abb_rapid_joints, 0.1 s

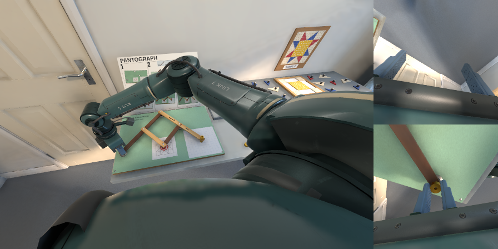R joints 86 3 -110 71 -87 70 147, 486 26 48, 0 0 -100, -98 -18 0, 20. L joints 125 69 -105 100 -75 105 -149, 415 379 329, 0 0 -100, 0 100 0, 110. Torso joints 449. Base. Head -35 49. Camera 94 -44 535, 54 -37 -75, -57 -82 0
T_ROB_R: MoveAbsJ [86.4,3.1,-110.0,70.5,-86.5,69.8,147.3], vmax, fine, tool0;
T_ROB_R: g_MoveTo 19.6;
T_ROB_L: MoveAbsJ [124.7,69.2,-104.9,100.1,-75.0,105.2,-148.6], vmax, fine, tool0;
T_ROB_L: g_MoveTo 110.0;
Set_torso [449.4];
Set_base [0.0,0.0,0.0];
Set_head [-34.6,48.8];

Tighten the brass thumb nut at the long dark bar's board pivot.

T_ROB_R: MoveAbsJ [86.4,3.1,-109.9,70.5,-86.5,69.8,147.4], vmax, fine, tool0;
T_ROB_R: g_MoveTo 0.0;
Set_base [-0.2,-0.1,0.0];
